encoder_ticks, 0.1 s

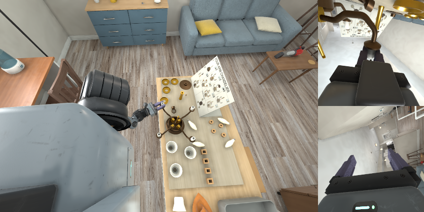R joints -20 138 -18 126 57 -50 26, 579 -395 1515, 98 -5 18, 18 24 -95, 94. L joints -37 23 -16 73 62 30 -126, 232 483 934, 92 40 0, -40 92 0, 23. Torso joints 643. Base. Head 85 63. Camera 165 62 1755, 4 44 -89, 100 -9 0
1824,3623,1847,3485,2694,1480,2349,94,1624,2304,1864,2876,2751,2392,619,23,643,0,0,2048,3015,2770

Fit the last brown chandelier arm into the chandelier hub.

1824,3623,1847,3485,2694,1480,2349,94,1634,2296,1867,2857,2750,2402,626,0,643,0,0,2048,3014,2770
